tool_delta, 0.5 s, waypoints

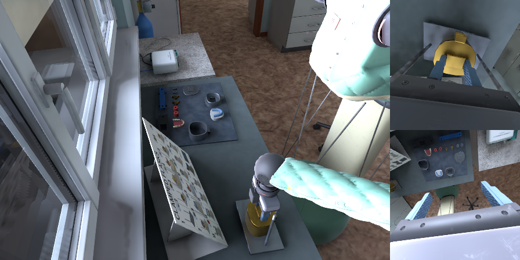R -36 272 1173, 0 100 0, -16 0 99, 110. L 177 782 439, 0 100 0, 14 0 -99, 40. Camera 882, -3 69 72, 100 4 0

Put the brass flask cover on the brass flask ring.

R500500500500500500500 L501499505500500500540
